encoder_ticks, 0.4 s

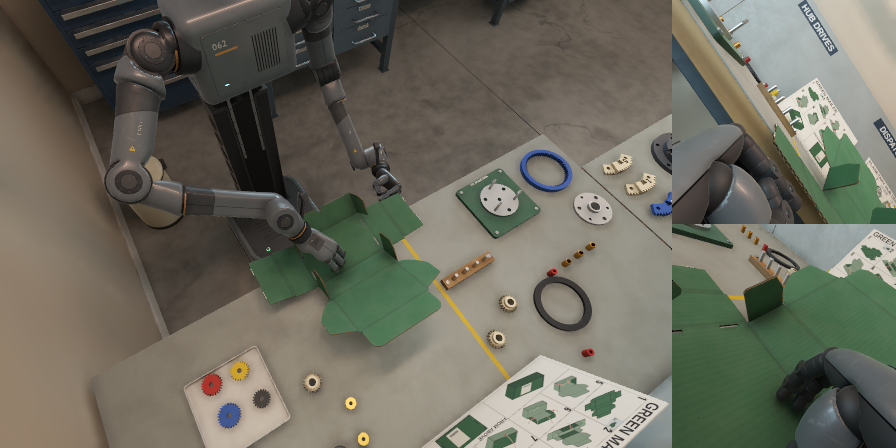R joints 48 49 -82 101 25 -37 65, 554 -44 880, -3 12 -99, 90 44 3, 63, tips 17 6 124, 27 85 125, 6 86 125, -16 86 121. L joints -12 14 -12 62 -16 51 116, 476 220 840, 47 -88 11, -88 -47 -1, 0, tips 23 -44 81, 23 -47 124, 6 -44 75, -13 -40 67. Torso joints 761. Base. Camera 929 -283 1892, -39 27 -88, 55 83 2
2591,2606,1120,3199,2335,1624,2790,63,17,6,124,27,85,125,6,86,125,-16,86,121,1913,2202,1913,2758,1865,2624,3371,0,23,-44,81,23,-47,124,6,-44,75,-13,-40,67,761,0,0,2048

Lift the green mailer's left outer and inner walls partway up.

2590,2599,1109,3180,2355,1631,2781,60,17,8,124,27,86,125,6,84,126,-16,85,121,1880,2235,1906,2903,1821,2486,3412,0,24,-44,80,23,-48,124,6,-44,76,-14,-40,67,761,0,0,2048
